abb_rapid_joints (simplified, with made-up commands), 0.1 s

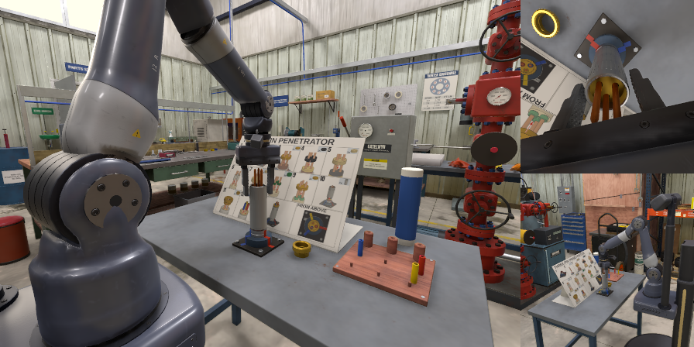R joints -6 24 97 0 58 -49, 451 40 157, 0 0 -100, -82 57 0, 56. Torso joints 421. Base. Camera -39 -364 319, 76 62 -18, 63 -78 -1
MoveAbsJ [-5.8,24.1,97.5,0.1,58.3,-49.3], v10, fine, tool0;
g_MoveTo 56.4;
Set_torso [420.9];
Set_base [0.0,0.0,0.0];

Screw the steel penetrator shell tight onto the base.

MoveAbsJ [-5.8,24.1,97.5,0.1,58.3,-76.7], v10, fine, tool0;
Set_base [-0.1,0.0,0.0];
